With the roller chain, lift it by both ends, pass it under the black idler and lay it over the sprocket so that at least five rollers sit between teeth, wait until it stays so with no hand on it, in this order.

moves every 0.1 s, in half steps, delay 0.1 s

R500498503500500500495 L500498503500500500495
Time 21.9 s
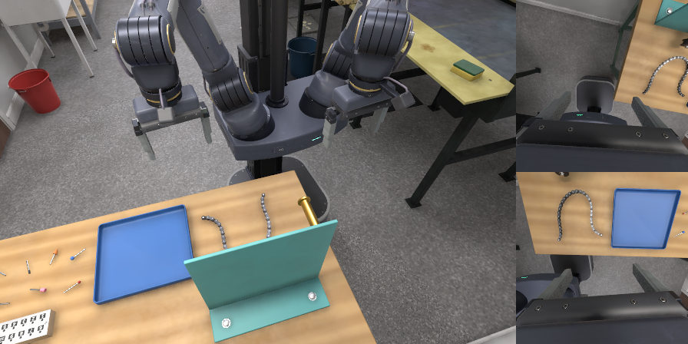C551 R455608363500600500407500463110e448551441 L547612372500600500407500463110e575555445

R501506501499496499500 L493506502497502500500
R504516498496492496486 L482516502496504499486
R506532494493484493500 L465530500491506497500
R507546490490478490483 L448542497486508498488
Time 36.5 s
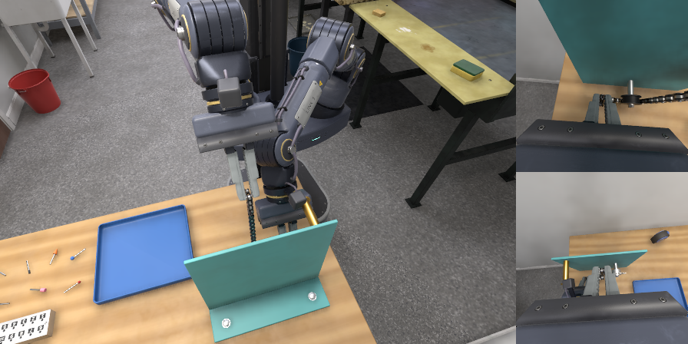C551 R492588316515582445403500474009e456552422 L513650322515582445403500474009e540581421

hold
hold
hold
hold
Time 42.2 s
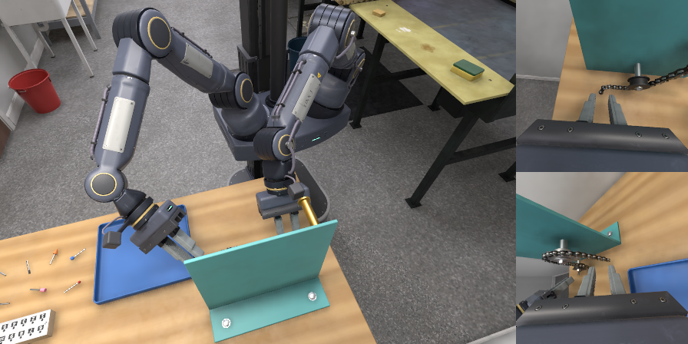C551 R462642318566562458426564480022e440564408 L512651332514582444403499475022e540574428

R488452547492500531500 L489434550
R488448547491500533500 L487430548
R488448547491500533500 L488430547
R488452544492500531500 L490434543
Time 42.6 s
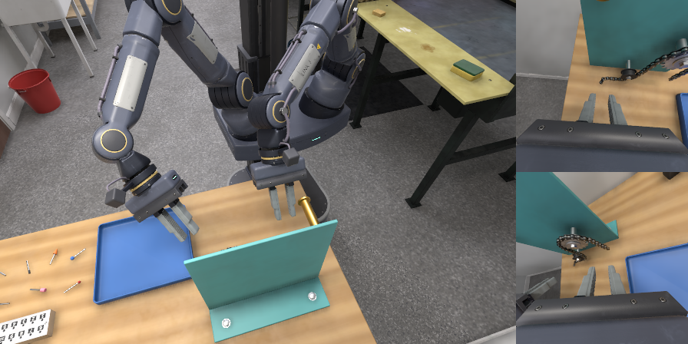C551 R459632328550573453413545477022e446555424 L509637341514582444403499475022e542565437

R491456541492498528500 L493440540
R494464533495500523500 L494452533
R495474523496500516500 L495466526
R499484513497500509500 L498482514
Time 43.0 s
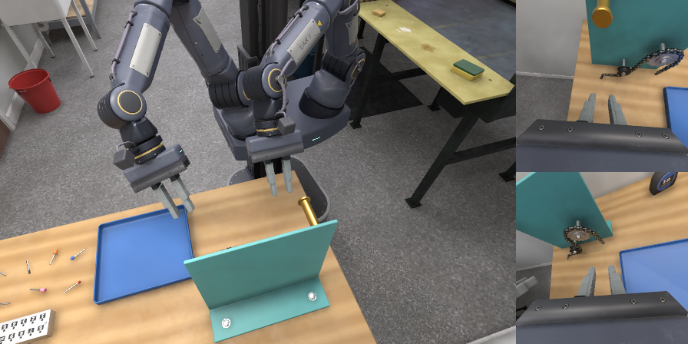C551 R457624334537578450407529476022e449551436 L508627348514582444403500475022e544561443

R499494507
hold
hold
hold
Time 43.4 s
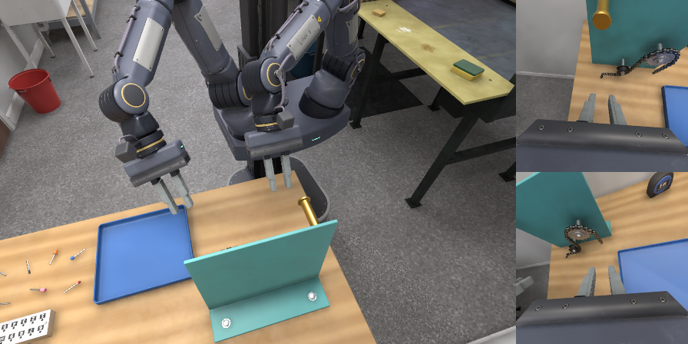C551 R457624335536579450407527475022e449551437 L508626348514582444403500475022e544561443

hold
hold
L500498503
hold
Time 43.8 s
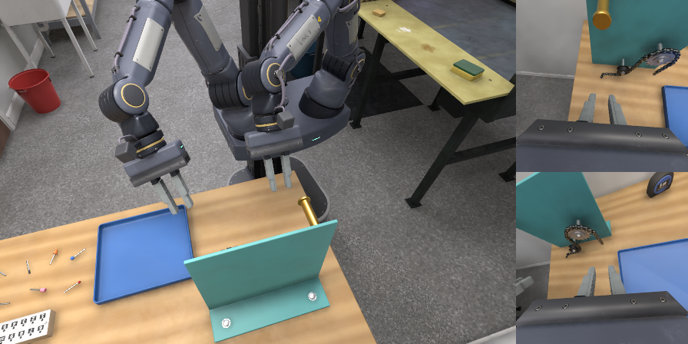C551 R457624335536579450407527475022e449551437 L508626348514582444403500475022e544561443

hold
hold
hold
hold
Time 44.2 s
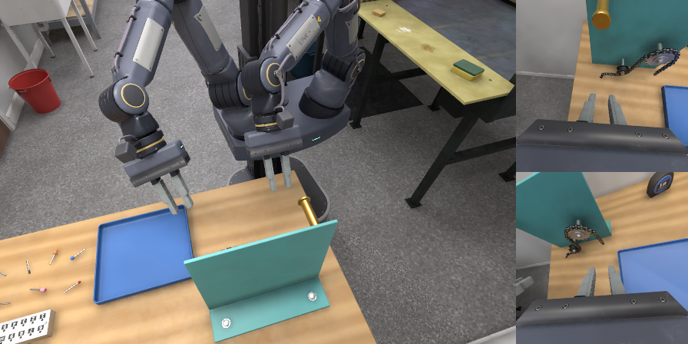C551 R457624335536579450407527475022e449551437 L508626348514582444403500475022e544561443

hold
hold
hold
hold
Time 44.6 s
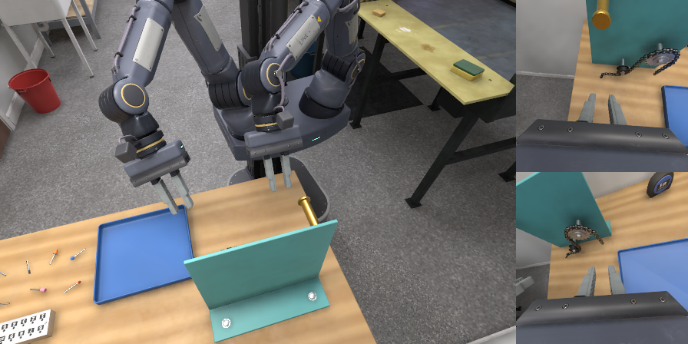C551 R457624335536579450407527475022e449551437 L508626348514582444403500475022e544561443

hold
hold
hold
hold
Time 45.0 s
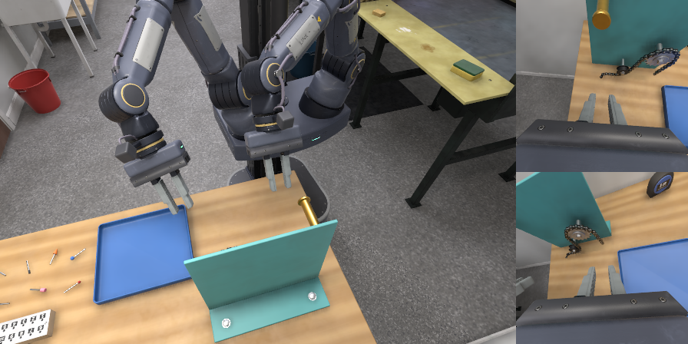C551 R457624335536579450407527475022e449551437 L508626348514582444403500475022e544561443

hold
hold
hold
hold
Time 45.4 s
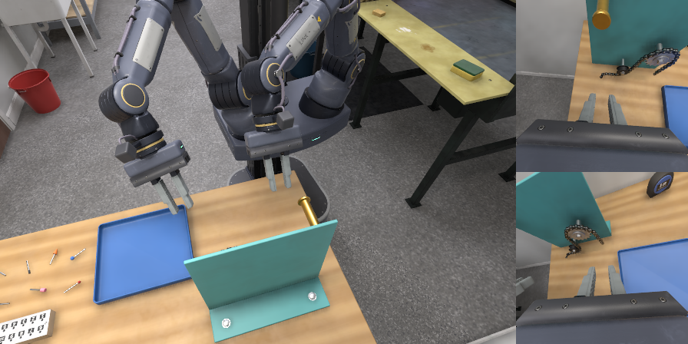C551 R457624335536579450407527475022e449551437 L508626348514582444403500475022e544561443

hold
hold
hold
hold
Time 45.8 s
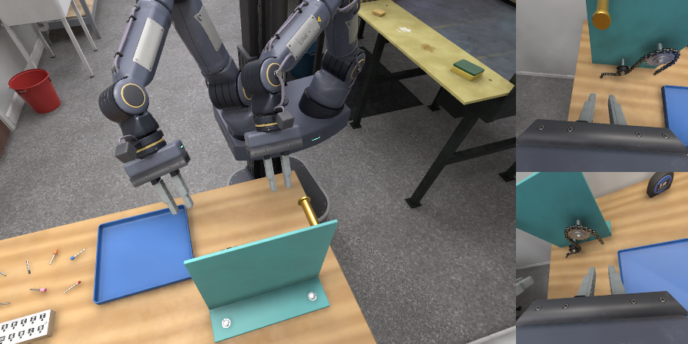C551 R457624335536579450407527475022e449551437 L508626348514582444403500475022e544561443

hold
hold
hold
hold
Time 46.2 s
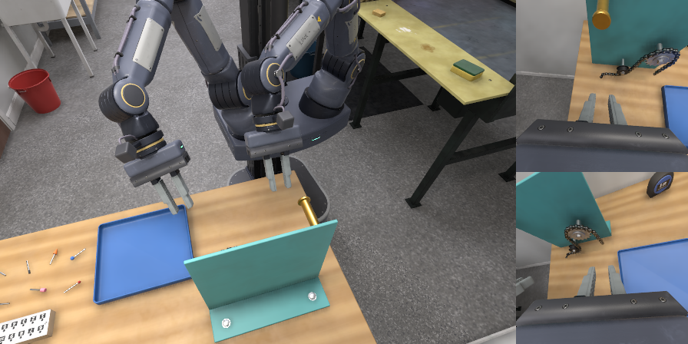C551 R457624335536579450407527475022e449551437 L508626348514582444403500475022e544561443

hold
hold
hold
hold
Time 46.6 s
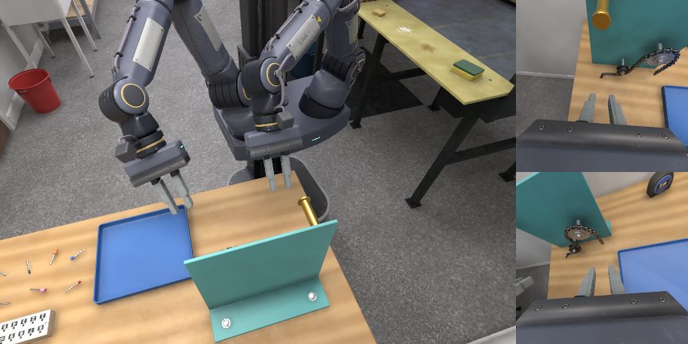C551 R457624335536579450407527475022e449551437 L508626348514582444403500475022e544561443

hold
hold
hold
hold
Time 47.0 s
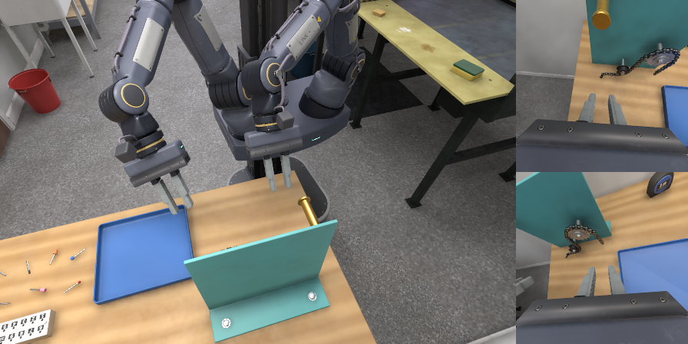C551 R457624335536579450407527475022e449551437 L508626348514582444403500475022e544561443

hold
hold
hold
hold
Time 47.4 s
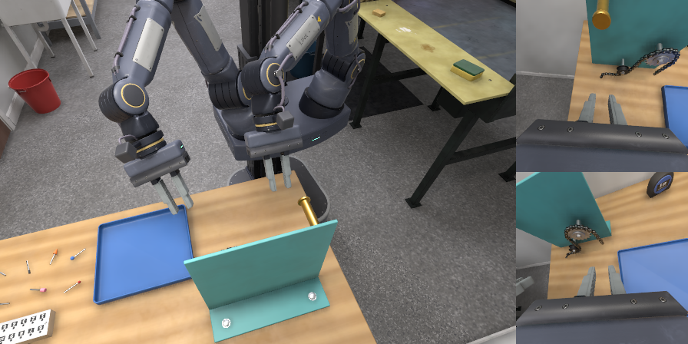C551 R457624335536579450407527475022e449551437 L508626348514582444403500475022e544561443

done
